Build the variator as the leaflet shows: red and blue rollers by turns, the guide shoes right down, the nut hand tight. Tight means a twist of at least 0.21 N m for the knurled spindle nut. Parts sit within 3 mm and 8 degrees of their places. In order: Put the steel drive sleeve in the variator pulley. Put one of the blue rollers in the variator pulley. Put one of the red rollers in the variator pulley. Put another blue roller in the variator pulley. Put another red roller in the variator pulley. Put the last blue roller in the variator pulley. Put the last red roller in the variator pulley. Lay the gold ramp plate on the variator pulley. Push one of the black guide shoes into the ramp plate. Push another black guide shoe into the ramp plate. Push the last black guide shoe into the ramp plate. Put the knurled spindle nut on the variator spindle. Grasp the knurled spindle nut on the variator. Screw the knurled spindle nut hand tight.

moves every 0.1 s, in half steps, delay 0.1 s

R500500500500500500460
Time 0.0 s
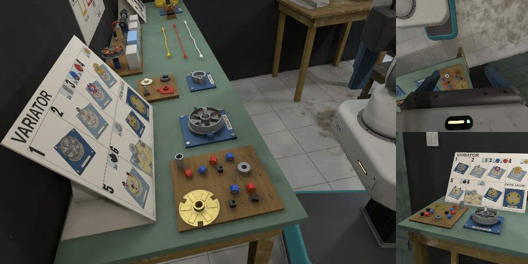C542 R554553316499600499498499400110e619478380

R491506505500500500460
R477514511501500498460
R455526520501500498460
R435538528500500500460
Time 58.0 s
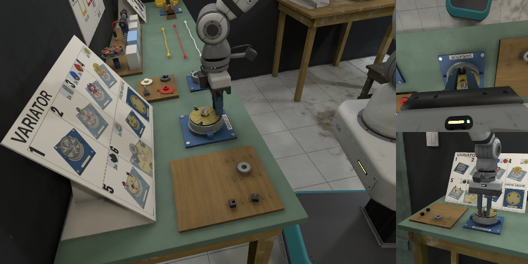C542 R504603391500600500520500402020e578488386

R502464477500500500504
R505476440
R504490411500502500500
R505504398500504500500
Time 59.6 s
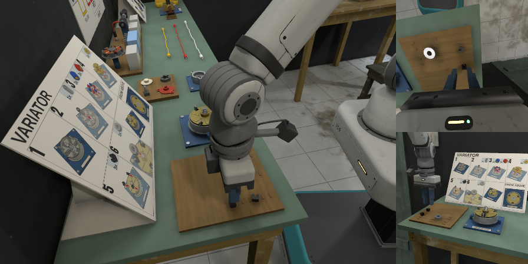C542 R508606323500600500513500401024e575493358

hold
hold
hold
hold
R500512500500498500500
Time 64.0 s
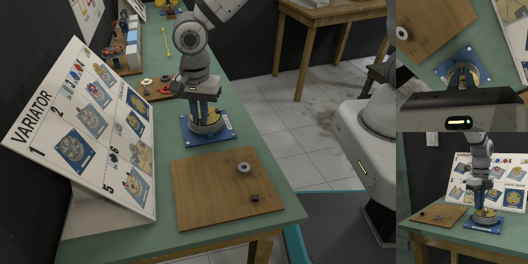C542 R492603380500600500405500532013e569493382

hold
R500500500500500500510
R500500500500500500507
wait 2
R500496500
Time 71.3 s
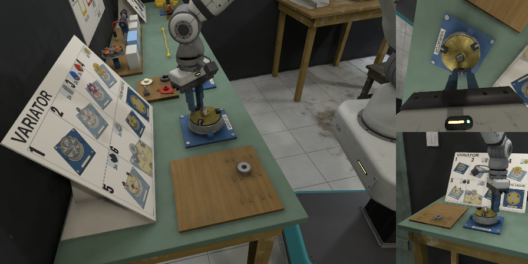C542 R489603396500600500425500434020e567495388

R500470500
R506456492500494500500
R513452478500486500500
R522464460500478500524
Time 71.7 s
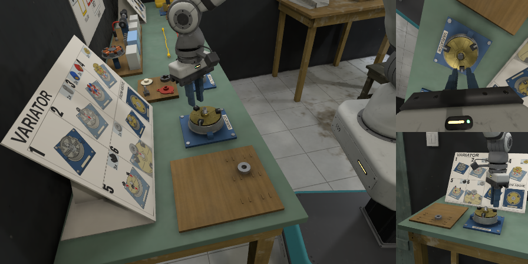C542 R490596395500600500427500431020e570493388

R530490448498470499500
R533510441498464499500
R536516440500462500500
R536514440500464500500
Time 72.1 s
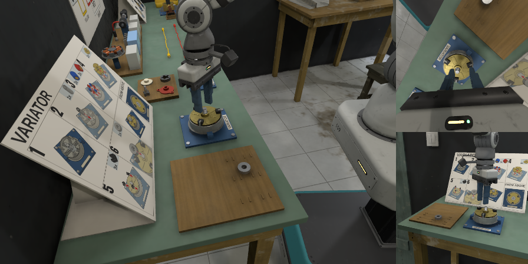C542 R496595383500600500445500416040e575490384

R536512440500464500500
R534512439500464500500
R534514439498464499500
R534514439498464499500
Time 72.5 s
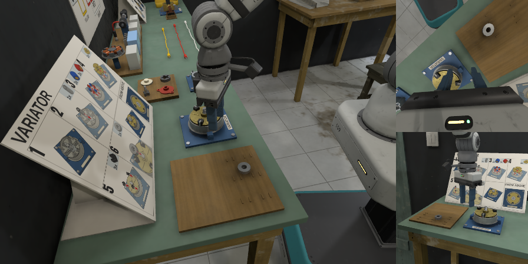C542 R504598370500600500470500405044e580487379

R534514439500462500500
R534514439500462500500
R536514440498464499500
R532516444498468499500
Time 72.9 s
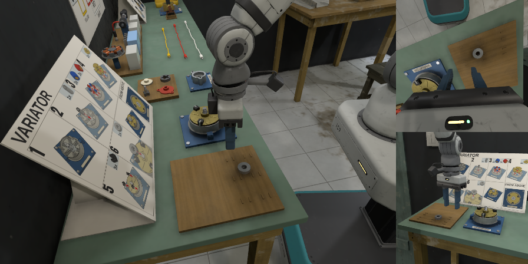C542 R511601356500600500498500400044e583487374

R529516450500470500500
R523520462500476500500
R514520476498486499500
R506514487498494499500
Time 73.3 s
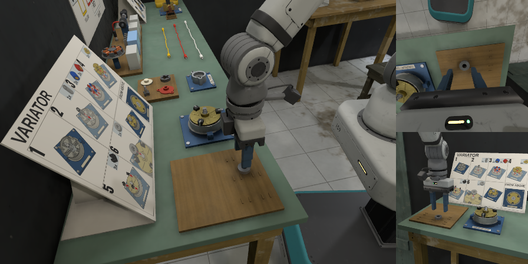C542 R517605347500600500518500402044e584486370

R503506495
R503502499500498500500
hold
hold
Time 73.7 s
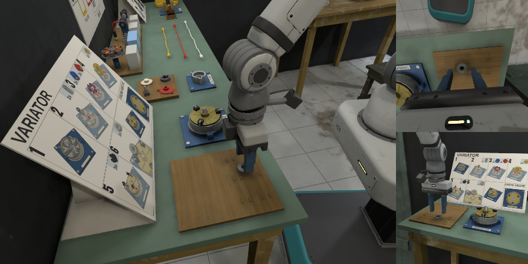C542 R517607346500600500520500402044e583487369

hold
R500512500
R500526500
R500530500
R500526500
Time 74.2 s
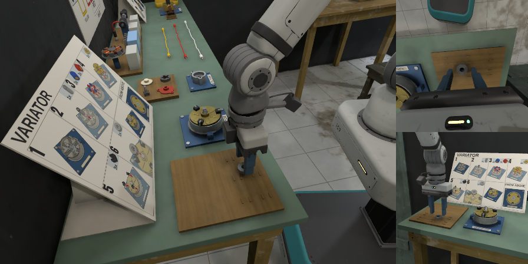C542 R517609346500600500520500402044e581488368

R500514500
R500504500
hold
R500500500500502500460
R500500500500502500460
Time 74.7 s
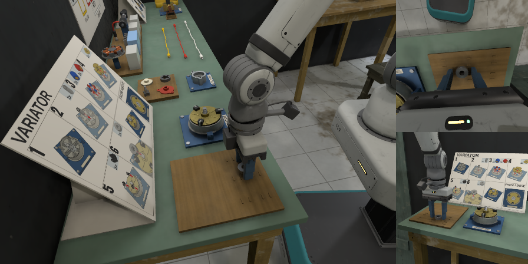C542 R517613346500600500520500402044e579489368

R500500500500500500460
R500500500500500500466
hold
hold
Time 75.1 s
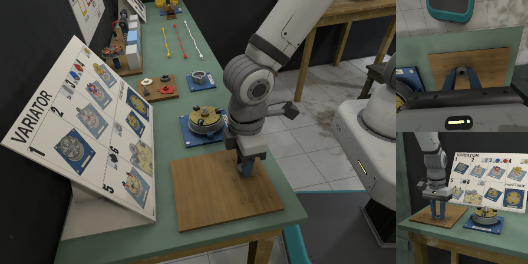C542 R517613346500600500519500402029e579489367

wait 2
R496486509500492500500
R489470522500482500500
R481464540500468500500
R471466555500456500500
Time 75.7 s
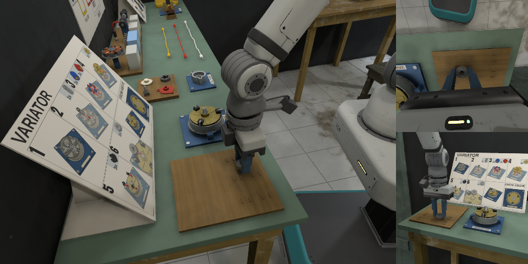C542 R516610348500600500526500403029e580488369

R467468564500448500500
R465470567500446500500
R467472568500444500500
R464472569500444500500
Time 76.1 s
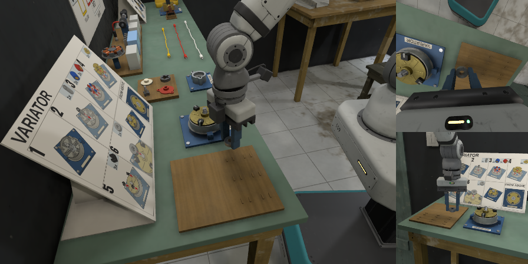C542 R509603361500600500559500419029e581487375

R464472569500444500500
R465472567500444500500
R466472566502446501500
R467476564502448501500
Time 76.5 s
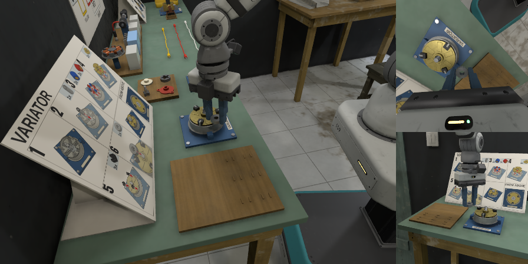C542 R502597376500600499587499450029e579488381

R473490556500454500500
R479506543500466500500
R489516523499480502500
R495520506
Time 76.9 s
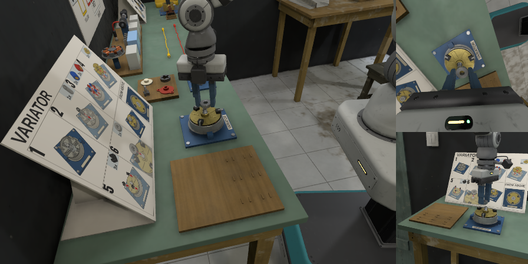C542 R496595388501600500598499481029e576489385

R499518502
R500514500
R500508500
hold
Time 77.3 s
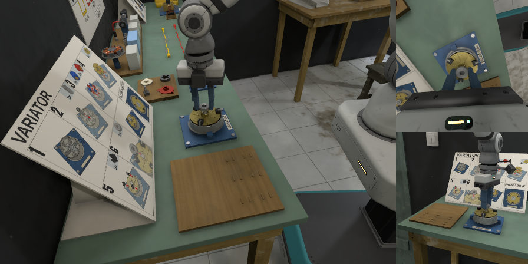C542 R495599389500600500599500485029e574491385

hold
R500502500500544500500
R500502500503588499500
R500502500503604499500
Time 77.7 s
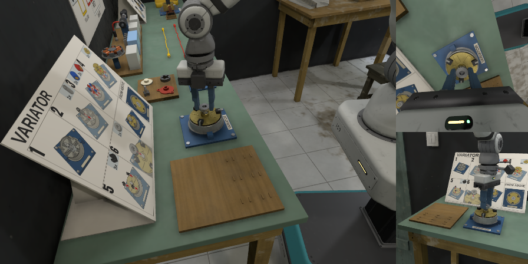C542 R495599389500600500596500473029e573491385

R500502500500606500500
R500502500500608500500
R500502500500606500500
R500502500500606500500
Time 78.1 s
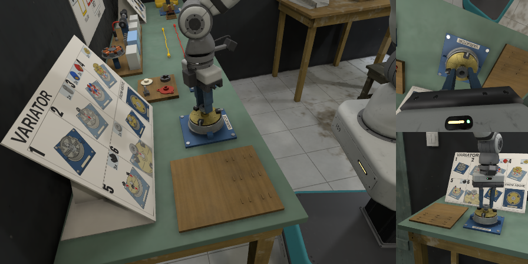C542 R495599389500600500548500412029e573491385

R500502500502606501500
R500502500503606499500
R500502500501606498500
R500502500500606500500
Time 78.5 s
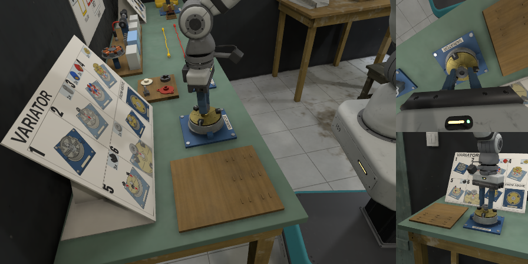C542 R495599389500600500472500404029e573491385

R500502500502606501500
R500502500503606499500
R500502500501604498500
R500502500500604500500
